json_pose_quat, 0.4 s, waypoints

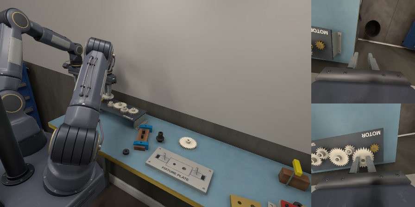R 527 122 119, 0 0 -100, 8 100 0, 21. L 501 331 127, 0 0 -100, -9 100 0, 30. Base. Camera -176 -568 561, 79 41 -46, 49 -87 7
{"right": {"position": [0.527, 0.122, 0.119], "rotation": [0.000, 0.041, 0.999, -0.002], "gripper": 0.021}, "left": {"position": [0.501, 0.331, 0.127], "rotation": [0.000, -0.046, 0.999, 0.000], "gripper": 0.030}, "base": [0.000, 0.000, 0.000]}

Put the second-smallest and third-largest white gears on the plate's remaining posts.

{"right": {"position": [0.527, 0.122, 0.109], "rotation": [0.001, 0.039, 0.999, -0.002], "gripper": 0.015}, "left": {"rotation": [0.002, -0.046, 0.999, 0.002]}}
